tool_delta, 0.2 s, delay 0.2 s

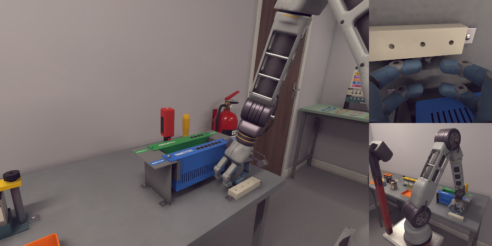R 155 362 591, -25 97 6, -75 -15 -64, 22, tips 19 -18 131, 18 20 130, -18 19 131, -18 -18 131. Base. Camera 377, 1 27 96, 100 -3 0

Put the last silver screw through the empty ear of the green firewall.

R502499510500500499487t500506500i500492500m500492500r500508500 B500500500
